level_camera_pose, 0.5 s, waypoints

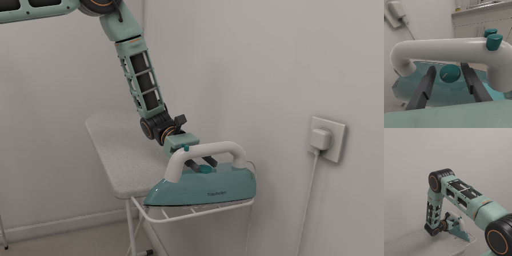R 53 263 651, 63 26 -73, -75 0 -66, 49. Camera 1210, 2 25 97, 100 -6 0
R513566413563526427425500434049

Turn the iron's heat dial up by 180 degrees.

R513566413583525450448500414049
